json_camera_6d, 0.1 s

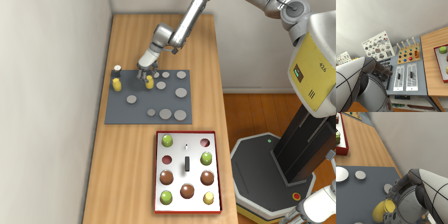R -92 -169 1501, 0 55 83, -76 54 -36, 27, tips 15 28 134, 26 70 136, 6 71 135, -10 44 63. L 379 295 890, 0 55 83, 85 -44 28, 104, tips 9 10 133, 25 -112 135, 6 -113 135, -11 -113 131. Base. Camera 1268, 0 -55 -83
{"right": {"position": [-0.092, -0.169, 1.501], "rotation": [0.653, 0.632, -0.417, -0.757, 0.544, -0.361], "gripper": 0.027, "thumb": [0.015, 0.028, 0.134], "index": [0.026, 0.070, 0.136], "middle": [0.006, 0.071, 0.135], "ring": [-0.010, 0.044, 0.063]}, "left": {"position": [0.379, 0.295, 0.890], "rotation": [-0.519, -0.712, 0.473, 0.855, -0.435, 0.283], "gripper": 0.104, "thumb": [0.009, 0.010, 0.133], "index": [0.025, -0.112, 0.135], "middle": [0.006, -0.113, 0.135], "ring": [-0.011, -0.113, 0.131]}, "base": [0.000, 0.000, 0.000]}

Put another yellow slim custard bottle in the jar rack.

{"right": {"position": [-0.084, -0.155, 1.453], "rotation": [0.669, 0.618, -0.413, -0.743, 0.560, -0.366], "gripper": 0.012, "thumb": [0.016, 0.047, 0.129], "index": [0.024, 0.058, 0.133], "middle": [0.006, 0.064, 0.132], "ring": [-0.010, 0.045, 0.061]}, "left": {"position": [0.379, 0.296, 0.890], "rotation": [-0.519, -0.713, 0.472, 0.855, -0.435, 0.283], "gripper": 0.104, "thumb": [0.009, 0.010, 0.133], "index": [0.025, -0.112, 0.135], "middle": [0.006, -0.113, 0.135], "ring": [-0.011, -0.113, 0.131]}, "base": [0.000, 0.000, 0.000]}
